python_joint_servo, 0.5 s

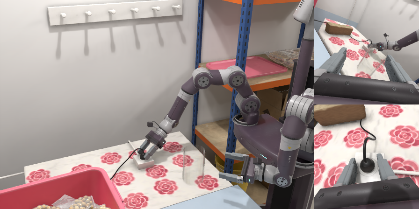R joints 20 30 49 76 128 36 24, 599 -281 58, 79 20 -59, 24 -97 -1, 49. L joints 25 -3 71 110 -73 -85 -160, 386 103 186, 66 -75 -7, -69 -65 32, 94. Torso joints 573. Camera 1070 984 979, -36 -83 -43, -92 40 0
right.servo_j([0.356, 0.524, 0.851, 1.332, 2.238, 0.621, 0.427])
right.gripper.move(0.049)
left.servo_j([0.428, -0.053, 1.243, 1.922, -1.275, -1.492, -2.784])
left.gripper.move(0.094)
torso.move(0.573)

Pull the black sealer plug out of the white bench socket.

right.servo_j([0.356, 0.475, 0.841, 1.371, 2.219, 0.610, 0.451])
right.gripper.move(0.000)
left.servo_j([0.434, -0.056, 1.245, 1.927, -1.281, -1.495, -2.788])
